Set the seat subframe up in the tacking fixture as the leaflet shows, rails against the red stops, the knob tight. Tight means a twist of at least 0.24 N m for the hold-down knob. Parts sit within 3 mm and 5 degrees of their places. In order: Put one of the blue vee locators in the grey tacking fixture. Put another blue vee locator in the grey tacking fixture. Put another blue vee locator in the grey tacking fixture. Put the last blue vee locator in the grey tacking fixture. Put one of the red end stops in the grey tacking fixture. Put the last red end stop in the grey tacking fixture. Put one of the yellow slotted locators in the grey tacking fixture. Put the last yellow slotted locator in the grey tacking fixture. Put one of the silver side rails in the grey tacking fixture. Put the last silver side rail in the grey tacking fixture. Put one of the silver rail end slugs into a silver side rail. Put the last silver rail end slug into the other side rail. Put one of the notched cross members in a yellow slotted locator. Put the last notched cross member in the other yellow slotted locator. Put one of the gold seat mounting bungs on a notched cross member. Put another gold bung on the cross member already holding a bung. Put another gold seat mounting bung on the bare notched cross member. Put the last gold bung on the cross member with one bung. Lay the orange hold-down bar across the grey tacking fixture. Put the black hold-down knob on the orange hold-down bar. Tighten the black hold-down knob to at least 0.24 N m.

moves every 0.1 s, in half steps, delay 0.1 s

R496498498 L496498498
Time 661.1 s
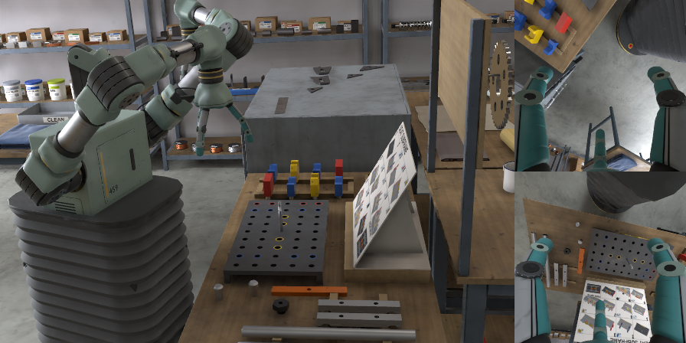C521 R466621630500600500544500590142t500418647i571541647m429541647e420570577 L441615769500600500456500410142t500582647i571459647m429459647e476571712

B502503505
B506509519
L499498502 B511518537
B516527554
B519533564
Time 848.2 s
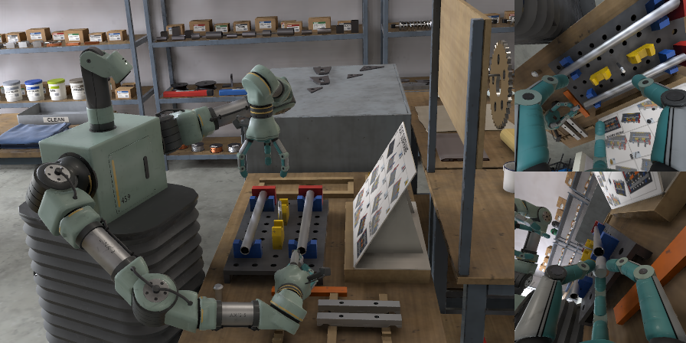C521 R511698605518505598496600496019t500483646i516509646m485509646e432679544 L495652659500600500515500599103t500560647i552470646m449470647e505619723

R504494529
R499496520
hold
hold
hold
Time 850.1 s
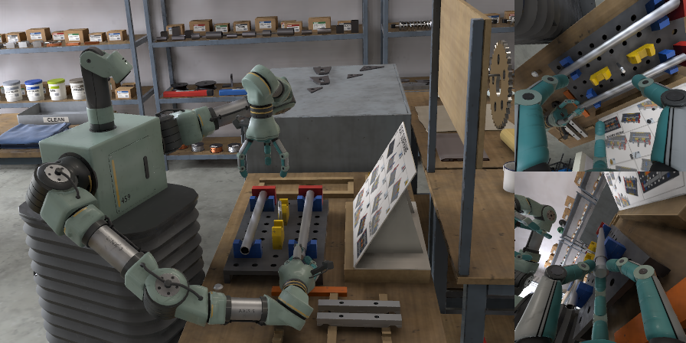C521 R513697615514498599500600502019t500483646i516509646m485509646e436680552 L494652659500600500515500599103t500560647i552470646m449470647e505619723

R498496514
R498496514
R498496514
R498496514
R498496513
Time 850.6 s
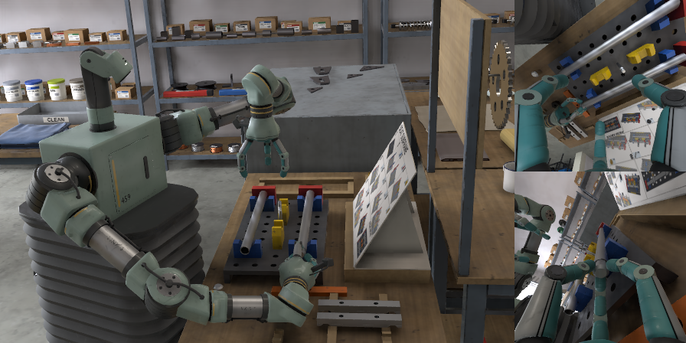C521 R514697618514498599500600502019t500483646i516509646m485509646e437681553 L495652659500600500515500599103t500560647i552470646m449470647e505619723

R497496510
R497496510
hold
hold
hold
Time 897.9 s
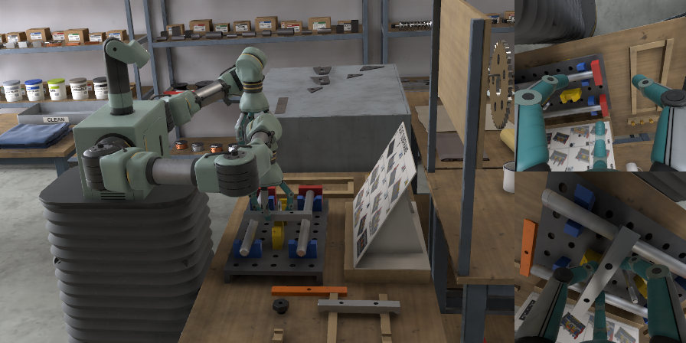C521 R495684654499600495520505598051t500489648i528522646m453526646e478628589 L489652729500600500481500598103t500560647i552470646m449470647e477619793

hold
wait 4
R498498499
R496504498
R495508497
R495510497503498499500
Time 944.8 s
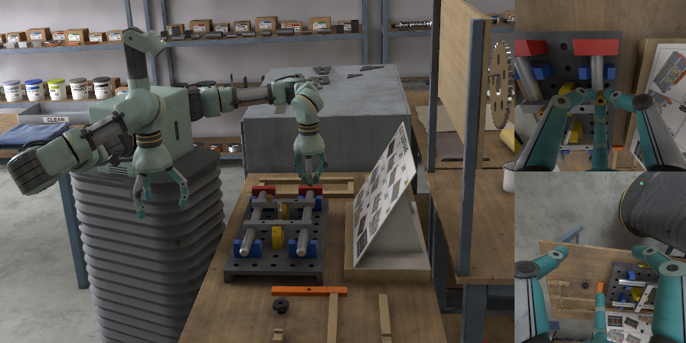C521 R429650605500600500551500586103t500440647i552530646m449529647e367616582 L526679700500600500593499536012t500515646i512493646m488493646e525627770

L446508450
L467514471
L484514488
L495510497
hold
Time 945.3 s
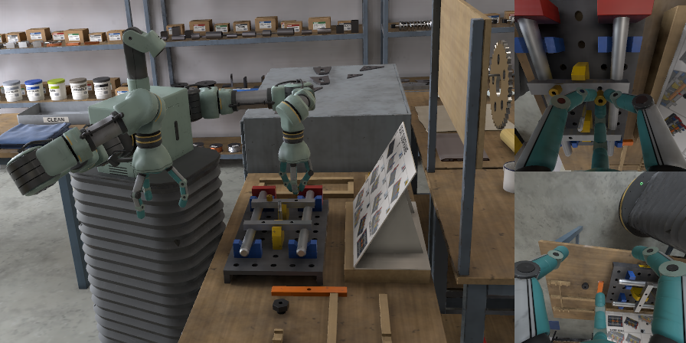C521 R429650605500600500551500586103t500440647i552530646m449529647e367616582 L516681690500600500593500536012t500515646i512493646m488493646e525629759

hold
hold
L498498504
hold
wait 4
Li491508494m509505495
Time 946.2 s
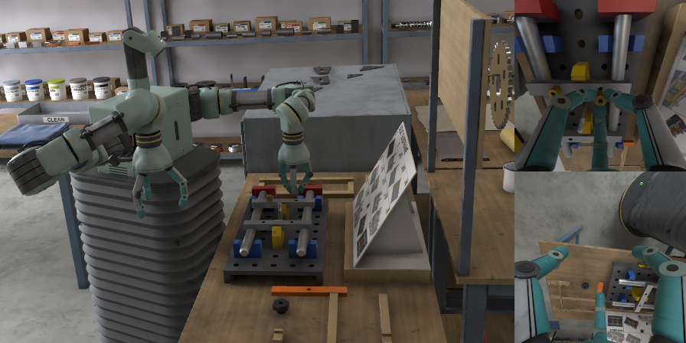C521 R429650605500600500551500586103t500440647i552530646m449529647e367616582 L516682689500600500593500536012t500515646i512493646m488493646e525630759

L500498504
hold
hold
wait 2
L499502502
L499506502
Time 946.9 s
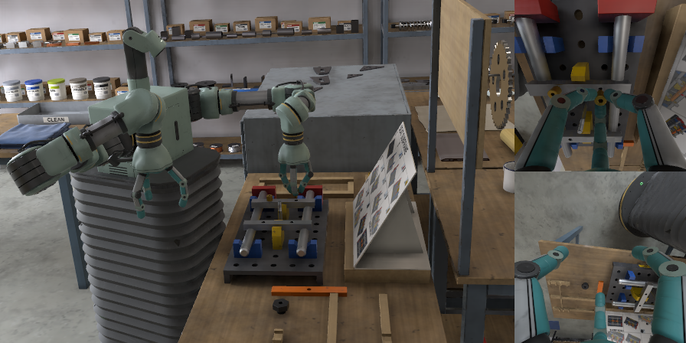C521 R429650605500600500551500586103t500440647i552530646m449529647e367616582 L516682690500600500593500536012t500515646i513494646m488493646e525630759

L500510500
L499512502
L499514502
L499512502
L499512502
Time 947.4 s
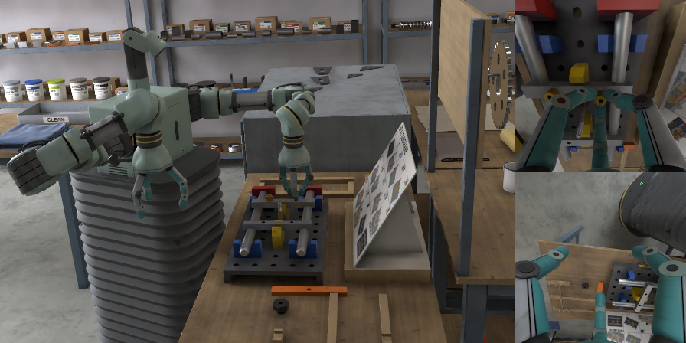C521 R429650605500600500551500586103t500440647i552530646m449529647e367616582 L516685689500600500593500536012t500515646i513494646m488493646e525631759

L499510502
L498508504t500491496i490506495m508505496
L498506504
L498504504
hold
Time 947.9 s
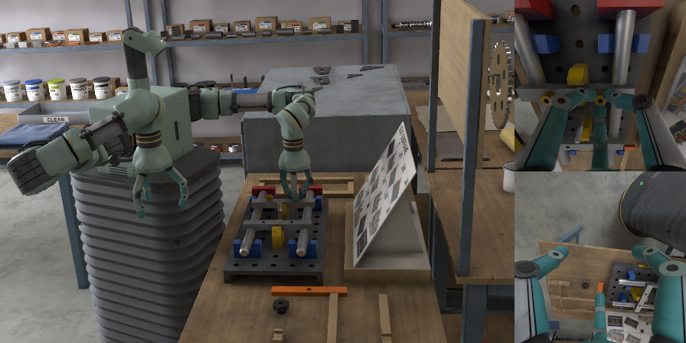C521 R429650605500600500551500586103t500440647i552530646m449529647e367616582 L516687689500600500593500536012t500514646i512493646m488493646e525633759

hold
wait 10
Lt500495498i494505497m505503498
Lt500499500i499501500m501501500
L501498503t500501500i501499500m499499500
Lt500502500i502499500m498499500
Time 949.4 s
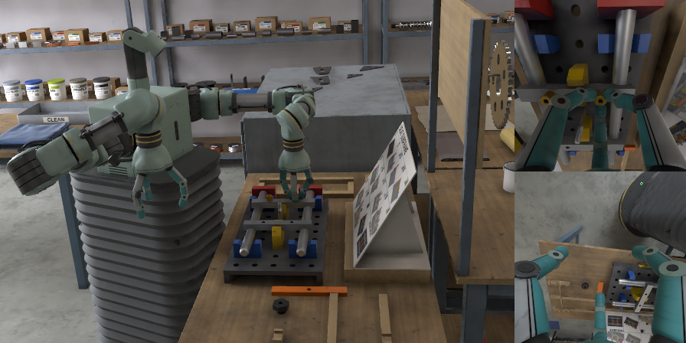C521 R429650605500600500551500586103t500440647i552530646m449529647e367616582 L516687689500600500593500536014t500515646i513493647m487493647e525633759

Lt500504500i503498500m497498500
L499494502t500507500i507497500m494497500
L498482504t500512500i512494500m491495500
L503466508t500511500i510495500
L518446527500500500500t500505500i505497500m495497500
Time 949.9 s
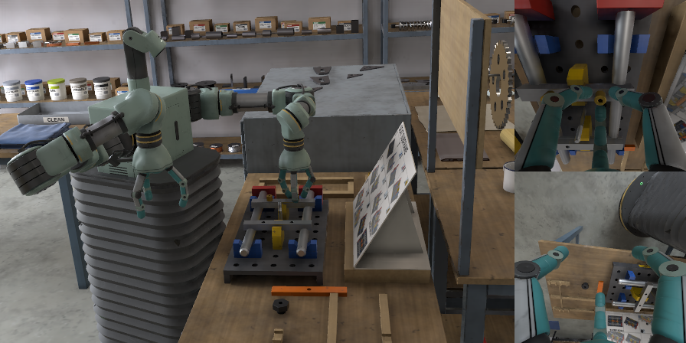C521 R429650605500600500551500586103t500440647i552530646m449529647e367616582 L516686689500600500593500536033t500526646i521488646m480489647e525632759

L539436548t500500501i501499500e501462540
L561456576t500498500
L579486595t500499500
L590514609
L593526611
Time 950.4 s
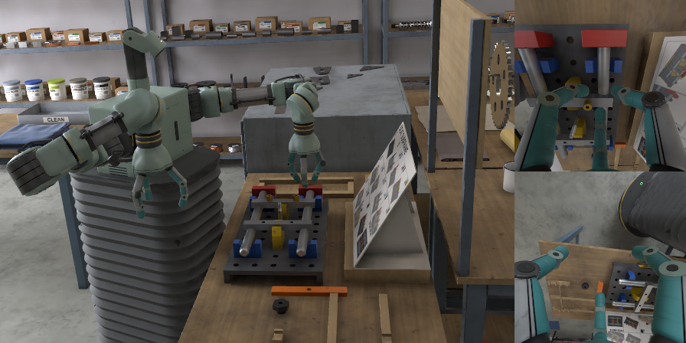C521 R429650605500600500551500586103t500440647i552530646m449529647e367616582 L526678701500600500593500536039t500527646i524486646m476487647e525627769

L593530611
L591530610
L592532613
L592532613
L593532611
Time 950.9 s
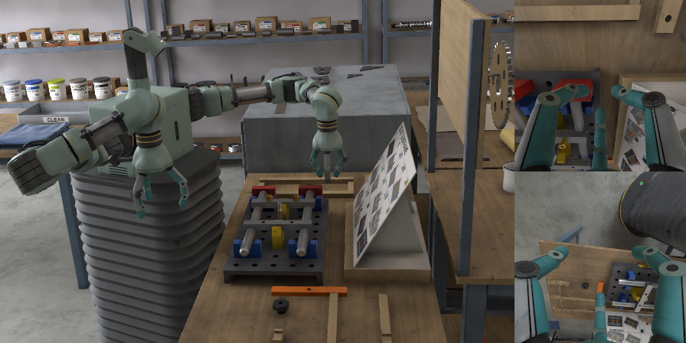C521 R429650605500600500551500586103t500440647i552530646m449529647e367616582 L545685723500600500593500536039t500527647i524486646m476487647e522629788

L591532610
L591530610
L591532610
L593530611
L591532610
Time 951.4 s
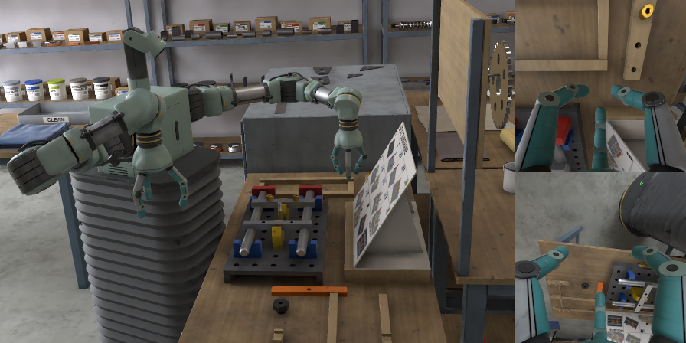C521 R429650605500600500551500586103t500440647i552530646m449529647e367616582 L564692745499600500593501536039t500527647i524486646m476487647e519631798

L590530608
L586530603
L574528591
L559526572
L537524549
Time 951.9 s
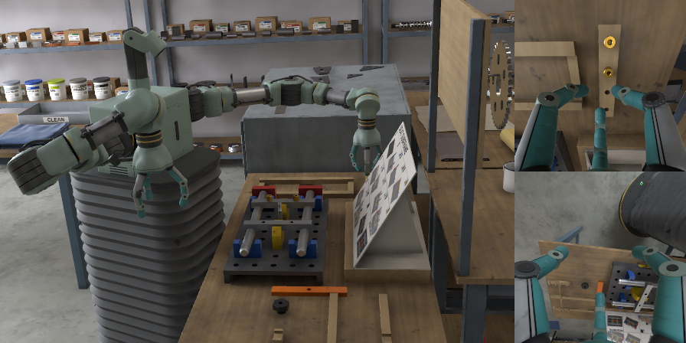C521 R429650605500600500551500586103t500440647i552530646m449529647e367616582 L582698766499600500593501536039t500527647i524486646m476487647e519634798

L520522527
L506514510
hold
hold
hold
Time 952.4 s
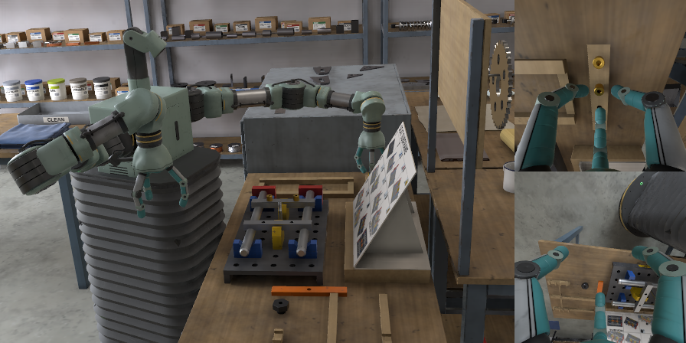C521 R429650605500600500551500586103t500440647i552530646m449529647e367616582 L586702770500600500593500536039t500527647i524486646m476487647e520636795

hold
hold
hold
L496496498
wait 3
L497498501
hold
hold
L496506500t500499500m501500500
L496516500t500496499i495503499m506503498
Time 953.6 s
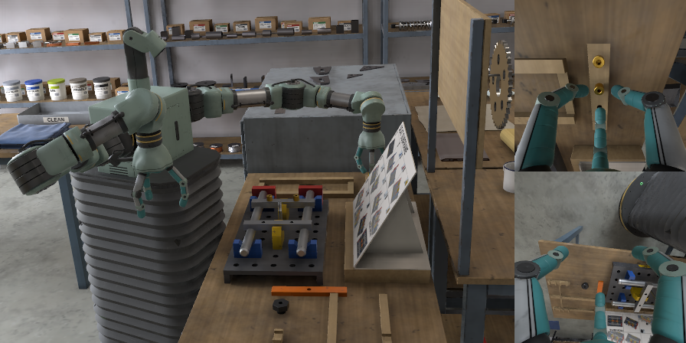C521 R429650605500600500551500586103t500440647i552530646m449529647e367616582 L586702770500600500593500536039t500527647i524486646m476487647e520636795

L494528499t500497500i498501500m503501500
L495534502i498501499m502501499
L495532502t500495499i495503498m505503498
L497524501498498499500t500499500i499500500m501500500
Lt500497499i496502499m504502499
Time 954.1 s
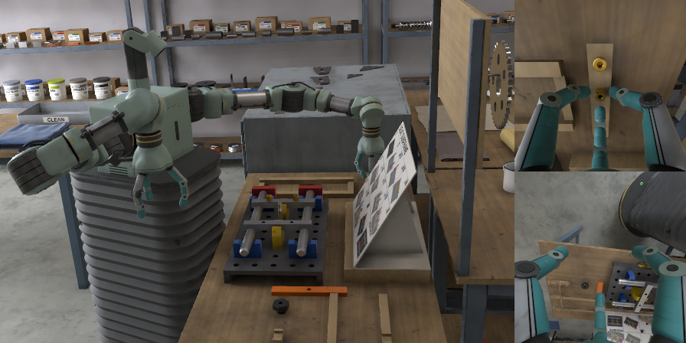C521 R429650605500600500551500586103t500440647i552530646m449529647e367616582 L586708770500600500593500536030t500523646i521488645m481489645e520639795

Lt500502501i501499502m497499502
hold
hold
hold
Lt500496500i497502500m504502500
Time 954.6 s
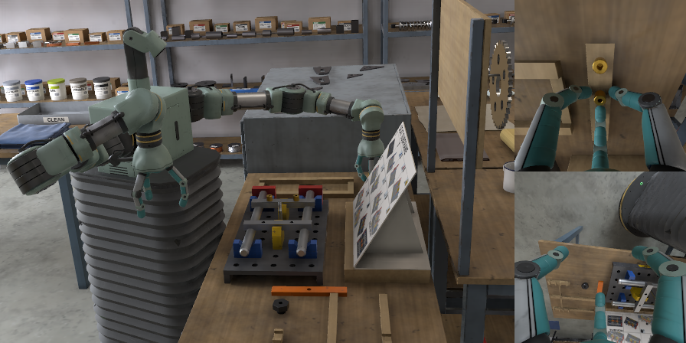C521 R429650605500600500551500586103t500440647i552530646m449529647e367616582 L586709770500600500593500537030t500523647i520488647m480489647e520640795

L497498501t500495500i496503500
Lt500495500i496503500m505502500
Lt500495500i496503500m505502500
Lt500495500i496502500m504502500
Lt500495500i495502500m505503500
Li495503500m505503500
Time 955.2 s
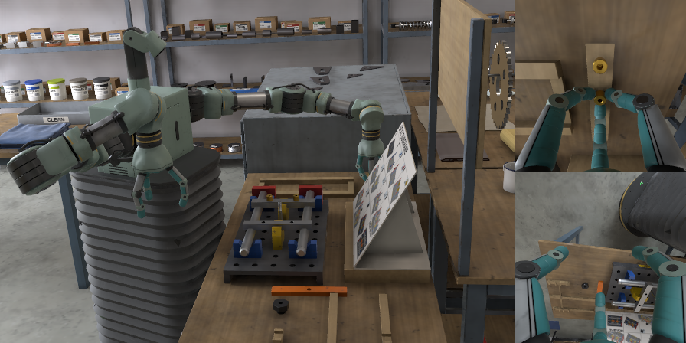C521 R429650605500600500551500586103t500440647i552530646m449529647e367616582 L586709770500600500593500537018t500517647i515492647m486491647e520640795

Lt500498499i498501499m502501499
Lt500495497i494503496m505503496
Lt500492496i490506494m509505494
L497496501t500491495i488507493m511506493
L496486500t500491496i489507494m510506494
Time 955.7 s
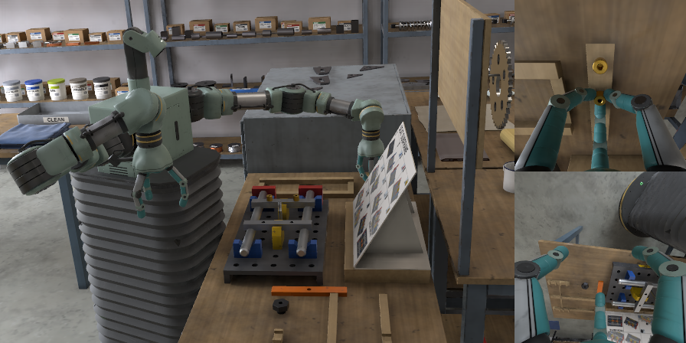C521 R429650605500600500551500586103t500440647i552530646m449529647e367616582 L586709770500600500593500537013t500514646i513492646m488493646e520640795

L496470498m510506495
L489446490
L478428476
L453428449
L432438423
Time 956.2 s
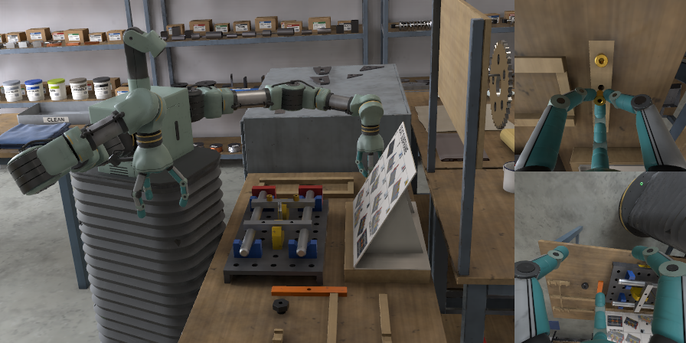C521 R429650605500600500551500586103t500440647i552530646m449529647e367616582 L585705769500600499593500537012t500514646i513492646m488493646e519636797

L417452405
L412458396
L410464392
L410464392
L408464392
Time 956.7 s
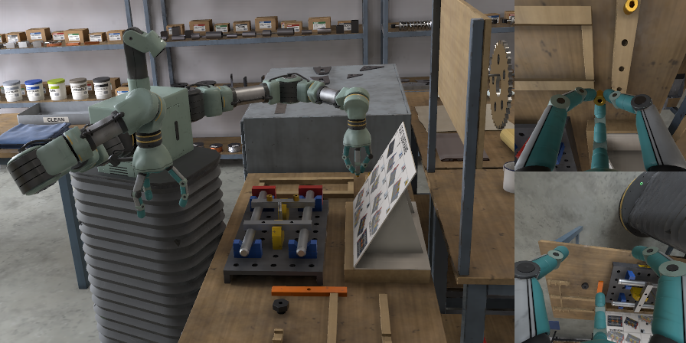C521 R429650605500600500551500586103t500440647i552530646m449529647e367616582 L570693751501600500593499537012t500514646i513492646m488493646e518632800

L410464392
L410464392
L409466394
L410466392
L410466392
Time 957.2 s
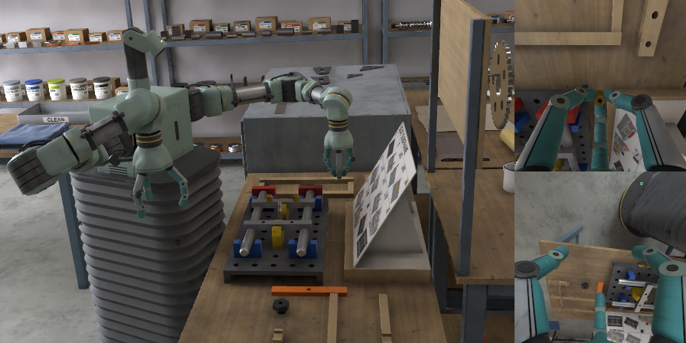C521 R429650605500600500551500586103t500440647i552530646m449529647e367616582 L552687729501600500593499537012t500514646i513492646m488493646e521630793

L410464392
L409464394
L409464394
L409466394
L410466395
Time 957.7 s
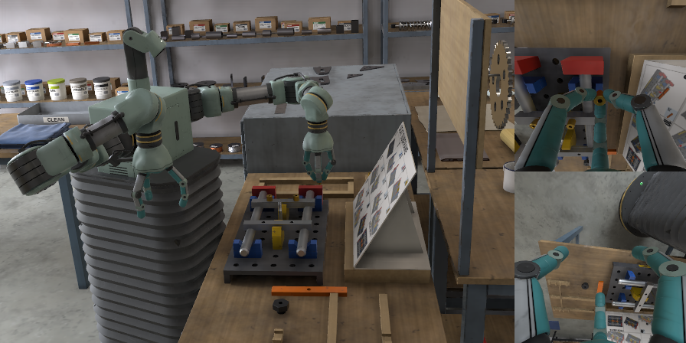C521 R429650605500600500551500586103t500440647i552530646m449529647e367616582 L535681709501600500593500537012t500514646i513492646m488493646e524627777

L410464395
L410464395
L409464394
L409466394
L410466395
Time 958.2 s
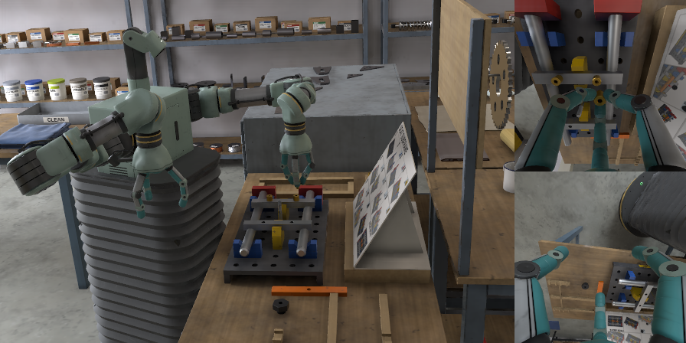C521 R429650605500600500551500586103t500440647i552530646m449529647e367616582 L516673685500600500593500537012t500514646i513492646m488493646e524624754

L410470395500500500500
L412478396
L418504403
L427534416e460532403
L448558442e471552431
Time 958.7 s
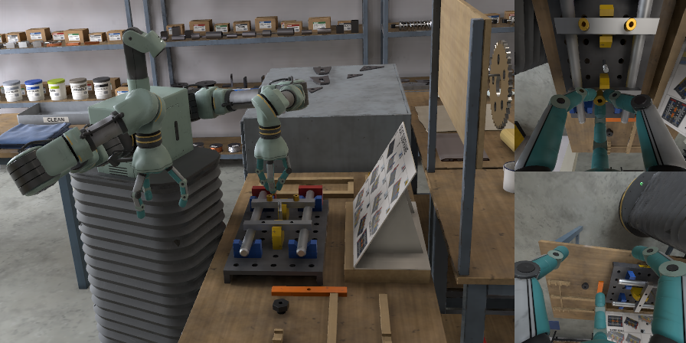C521 R429650605500600500551500586103t500440647i552530646m449529647e367616582 L498669663500600500593500537012t500514646i513492646m488493646e517620730

L467568467
L485556484i489508494m510505495
L493540497
L497522501
hold
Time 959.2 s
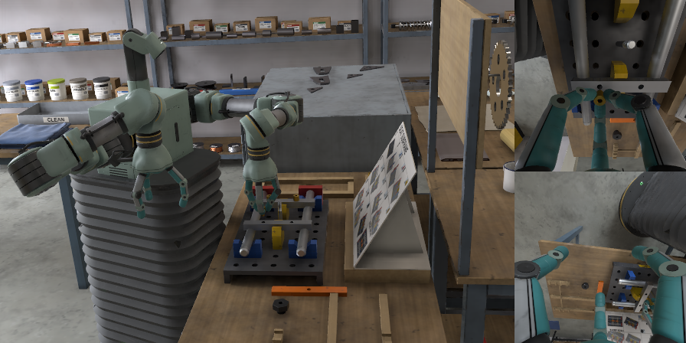C521 R429650605500600500551500586103t500440647i552530646m449529647e368616582 L491680655500600500593500537012t500514646i513493646m489493646e513629721

hold
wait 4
L500498504
hold
hold
hold
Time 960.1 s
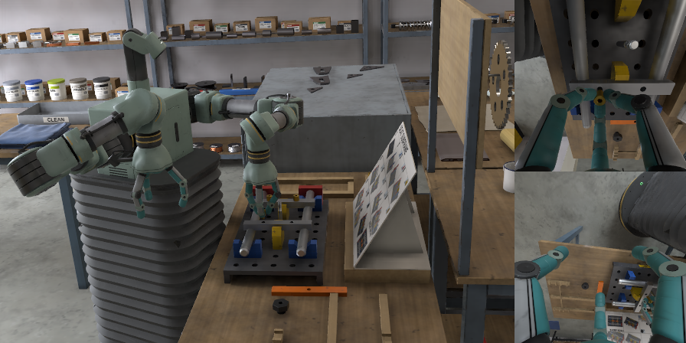C521 R429650605500600500551500586103t500440647i552530646m449529647e367616582 L491682655500600500593500537012t500514646i513493646m489493646e513631721

hold
L498498504
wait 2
L498500504
L499504502
L499508502
L499512502
L497512501
L497512501
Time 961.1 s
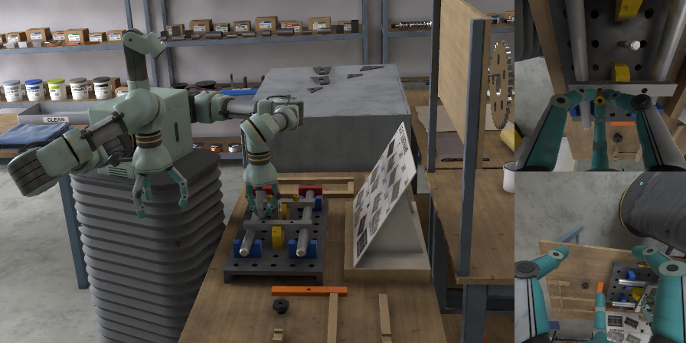C521 R429650605500600500551500586103t500440647i552530646m449529647e367616582 L491683655500600500593500537012t500514646i513493646m489493646e513632722

L499510502
L499508502
L498508504
L498506504
L498506504
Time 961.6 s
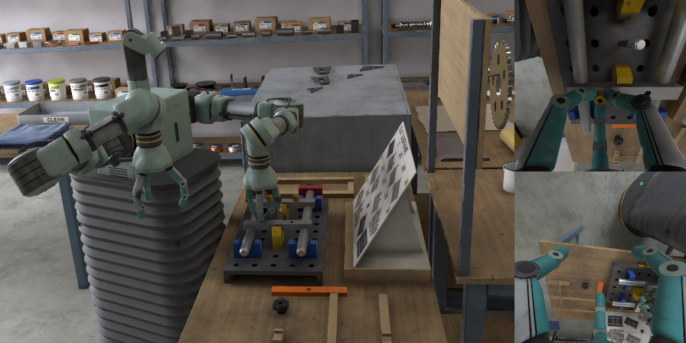C521 R429650605500600500551500586103t500440647i552530646m449529647e367616582 L491686655500600500593500537012t500514646i513493646m489493646e513633721

hold
Lt501491496m508506496
hold
hold
hold
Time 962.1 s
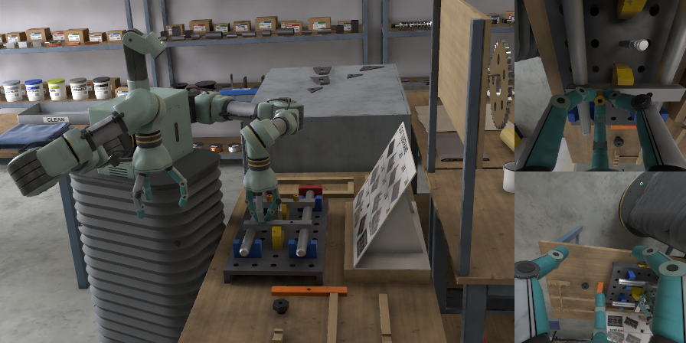C521 R429650605500600500551500586103t500440647i552530646m449529647e367616582 L491687655500600500593500537012t500514646i513493646m488493646e513634721

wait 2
Lt500495497i493504496m506503497
L499496502t500499500i499501500m501501500
Lt500501500i501500500m499499500
Lt500502500i502499500m498499500
L501496503t500503499i503498499m497498499
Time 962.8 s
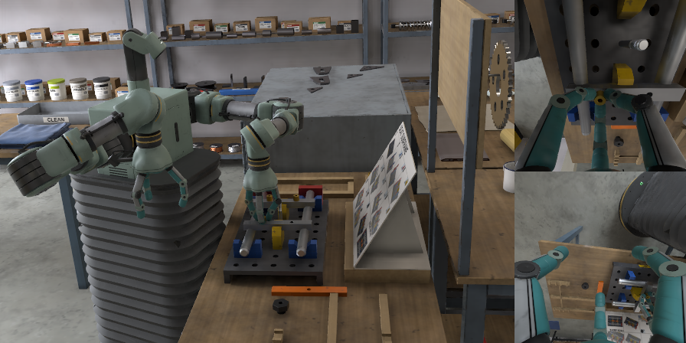C521 R429650605500600500551500586103t500440647i552530646m449529647e367616582 L491687655500600500593500537014t500515647i514492647m487493647e513634721

L500492504t500506500i505497500m494497500
L500480504t500511500i509495500m490494500
L501464507i507496500
L511436519t500505500m495497500
L524416534
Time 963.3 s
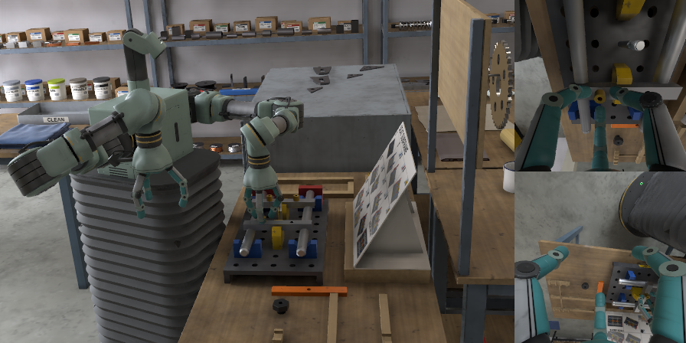C521 R429650605500600500551500586103t500440647i552530646m449529647e367616582 L491685655500600500593500537034t500526647i522488646m478488646e513633722

L545422564
L564446588
L577480608
L585504614
L584520616
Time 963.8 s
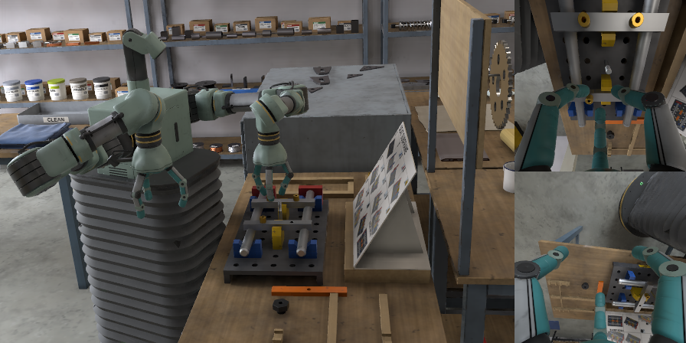C521 R429650605500600500551500586103t500440647i552530646m449529647e368616582 L498673665500600500593500537038t500527647i524487646m477487647e519624735

L584524616
L584526616
L584524616
L584526616
L584526616
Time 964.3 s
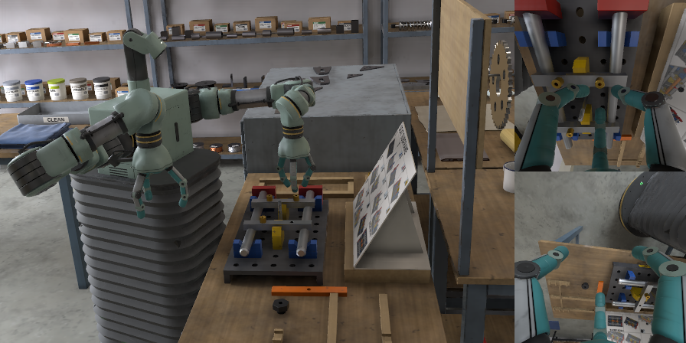C521 R429650605500600500551500586103t500440647i552530646m449529647e367616582 L518677690500600499593500537038t500527647i524487646m477487647e524626760

L586526617
L586524617
L586524617
L584524616500502500500
L584526616
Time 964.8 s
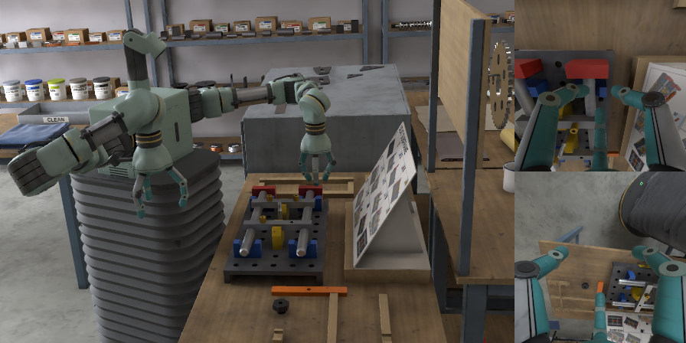C521 R429650605500600500551500586103t500440647i552530646m449529647e367616582 L535683713500600500593500537038t500527647i524487646m477487647e523628782

L584526616
L584526616
L584524616
L584524616
L584524616
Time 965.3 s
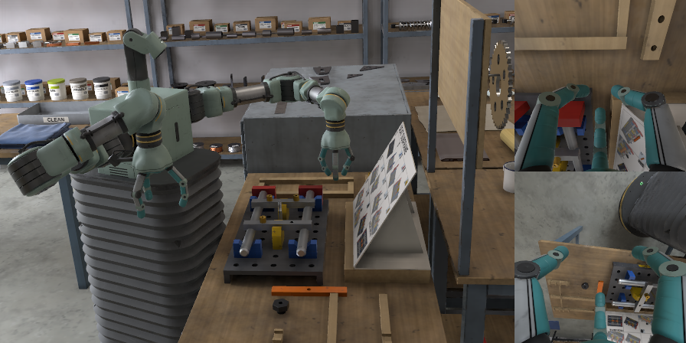C521 R429650605500600500551500586103t500440647i552530646m449529647e367616582 L553689736499600499593501536038t500527647i524487646m477487647e519630798

L584526616
L585526614
L585524614
L583524613
L582522612
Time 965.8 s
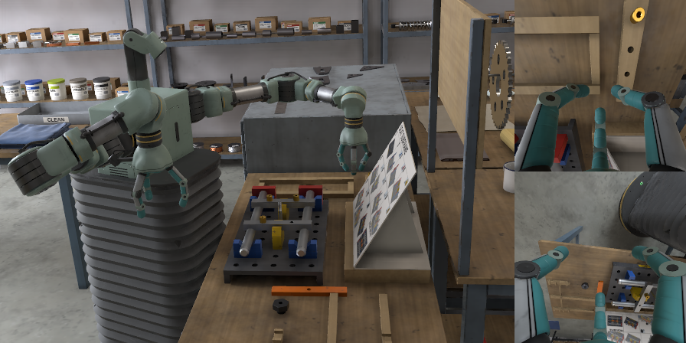C521 R429650605500600500551500586103t500440647i552530646m449529647e367616582 L571694759499600499593501536038t500527647i524487646m477487647e517632804

L578522606
L567522592
L553524574
L534522549
L518520528
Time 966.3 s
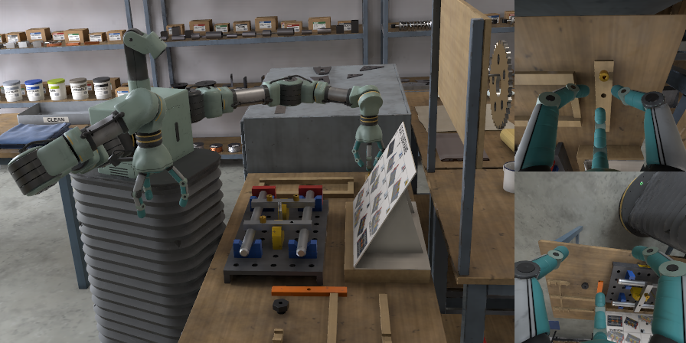C521 R429650605500600500551500586103t500440647i552530646m449529647e367616582 L586699779499600499593501536038t500527647i524487646m477487647e519634799

L506514512
hold
hold
hold
hold
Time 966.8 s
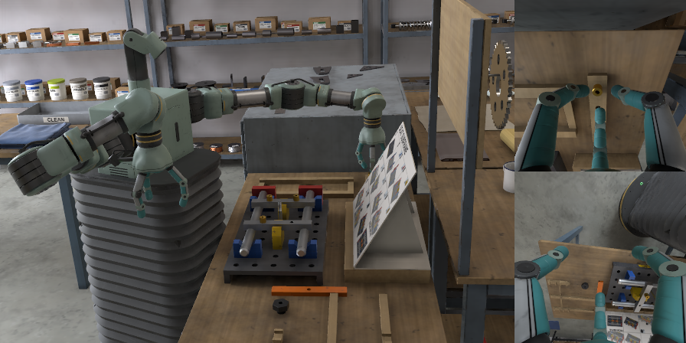C521 R429650605500600500551500586103t500440647i552530646m449529647e367616582 L589703783500600500593500536038t500527647i524487646m477487647e520636796

hold
L496496498
L495496497
hold
L495496497
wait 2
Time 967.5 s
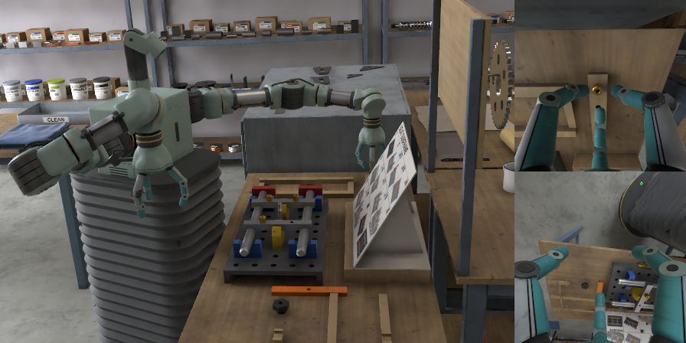C521 R429650605500600500551500586103t500440647i552530646m449529647e367616582 L588703782500600500593500536038t500527647i524487646m477487647e519636797

hold
hold
L497498501
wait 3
L493504501t500496500i497501500m503502500
L490514502t500497499i496502499m504502499
L489524504t500497500i498501500m502501500
L491532505t500498499i498501499m503502499
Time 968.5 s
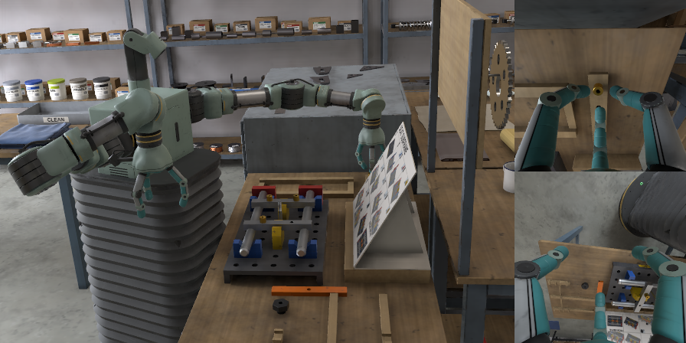C521 R429650605500600500551500586103t500440647i552530646m449529647e367616582 L588703782500600500593500536035t500525647i522487646m478487646e519637797

L495528502t500495499i494503498m506504498
L495522502t500499500i499500500m501501500
Lt500497499i496502499m504502499
L497504501t500503501i503499502m497498502
Lm497498501
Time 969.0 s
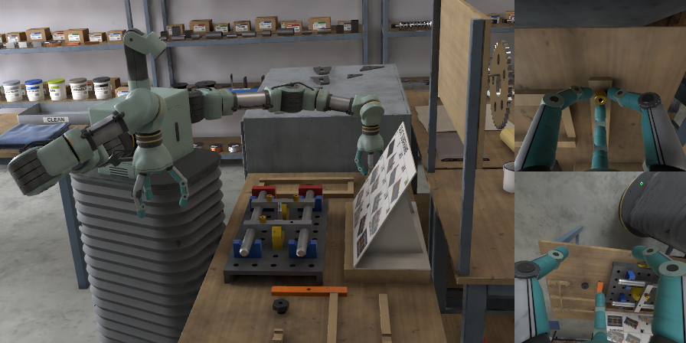C521 R429650605500600500551500586103t500440647i552530646m449529647e367616582 L587709782500600500593500536025t500521646i518489645m483490645e519640798

hold
hold
Lt500496500i496502500m503502500
Lt500495500m504502500
Lt500495500i495502500m504502500
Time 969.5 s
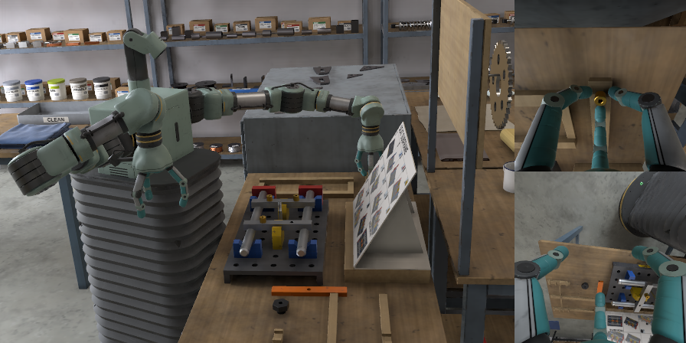C521 R429650605500600500551500586103t500440647i552530646m449529647e367616582 L587709782500600500593500536029t500523647i520489647m480489646e519640798

Lt500495500i495502500m504502500
Lt500495500i495503500m504502500
Lt500495500i495503500m504502500
Lt500495500i495503500m504502500
Lt500499499i498502499m502501499
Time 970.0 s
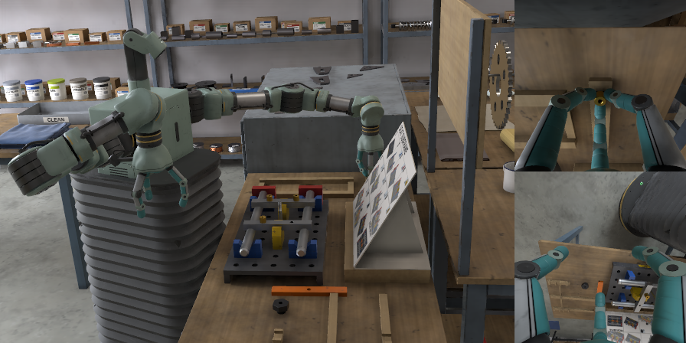C521 R429650605500600500551500586103t500440647i552530646m449529647e367616582 L587709783500600500593500536015t500515647i513492647m486492647e519640798

Lt500496497i493504496m506504496
Lt500492495i489506493m510506494
L497496501t500491496i488507493m510506494
L496484500i489506494
L495470497i490506494
